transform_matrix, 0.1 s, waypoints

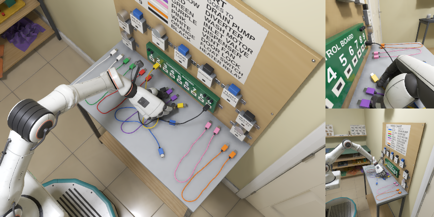R 799 -56 21, 62 -11 -78, -20 -98 -3, 15, tips 21 40 177, 21 92 178, 9 61 105, -15 57 94, -31 56 85. Base. Camera 362 -459 1368, 27 27 -92, 69 -72 -1
matrix: 0.758 -0.200 0.620 0.799 -0.172 -0.979 -0.107 -0.056 0.629 -0.026 -0.777 0.021; gripper: 0.015; thumb: 0.021 0.040 0.177; index: 0.021 0.092 0.178; middle: 0.009 0.061 0.105; ring: -0.015 0.057 0.094; little: -0.031 0.056 0.085
base: 0.000 0.000 0.000

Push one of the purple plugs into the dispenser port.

matrix: 0.757 -0.199 0.622 0.797 -0.173 -0.979 -0.103 -0.056 0.630 -0.030 -0.776 0.021; ring: -0.014 0.057 0.093; little: -0.030 0.056 0.085
base: 0.000 0.000 0.001
